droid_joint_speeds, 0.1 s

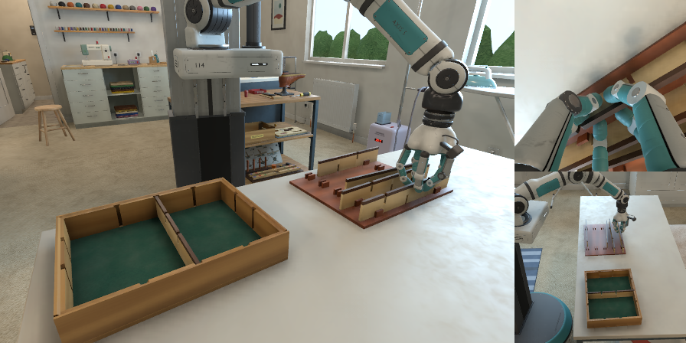R joints -38 69 62 -1 48 -154, 615 413 53, 0 0 -100, -98 -21 0, 26, tips 0 -10 147, 19 -6 147, 15 22 147, -16 22 146, -19 -6 147. Torso joints 791. Base. Camera 1113 -179 366, -87 29 -39, 32 95 0

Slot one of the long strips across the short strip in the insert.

[0.01, -0.05, 0.06, 0.00, -0.01, -0.01, 0.89, 0.000, 0.020, 0.000, -0.020, 0.010, 0.000, -0.010, -0.010, 0.000, 0.010, -0.010, 0.000, 0.020, 0.010, 0.000, 0.000, 0.000, 0.000, 0.00]
